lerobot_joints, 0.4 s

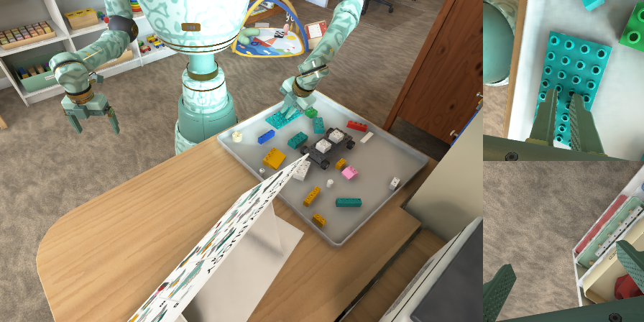R joints 7 -2 11 95 136 122 127, 372 -295 819, 0 0 -100, 0 100 0, 110. L joints 11 57 -45 99 94 -86 4, 256 317 810, -25 -24 -94, 70 63 -35, 15. Torso joints 442. Base. Camera 1058 169 1440, -67 0 -74, -2 100 1
{"right_j1.pos": 6.8, "right_j2.pos": -1.6, "right_j3.pos": 11.1, "right_j4.pos": 95.1, "right_j5.pos": 135.6, "right_j6.pos": 122.1, "right_j7.pos": 126.6, "right_grip.pos": 100, "left_j1.pos": 10.6, "left_j2.pos": 56.7, "left_j3.pos": -44.9, "left_j4.pos": 98.9, "left_j5.pos": 93.6, "left_j6.pos": -85.7, "left_j7.pos": 3.6, "left_grip.pos": 14, "t1.pos": 442.5, "forward.pos": 0.0, "left.pos": 0.0, "turn_left.pos": 0.0}

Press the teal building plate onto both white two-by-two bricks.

{"right_j1.pos": 6.8, "right_j2.pos": -1.6, "right_j3.pos": 11.1, "right_j4.pos": 95.0, "right_j5.pos": 135.6, "right_j6.pos": 122.1, "right_j7.pos": 126.6, "right_grip.pos": 100, "left_j1.pos": 7.4, "left_j2.pos": 58.2, "left_j3.pos": -43.4, "left_j4.pos": 105.3, "left_j5.pos": 84.3, "left_j6.pos": -84.0, "left_j7.pos": 9.7, "left_grip.pos": 50, "t1.pos": 442.6, "forward.pos": 0.1, "left.pos": 0.1, "turn_left.pos": 0.0}
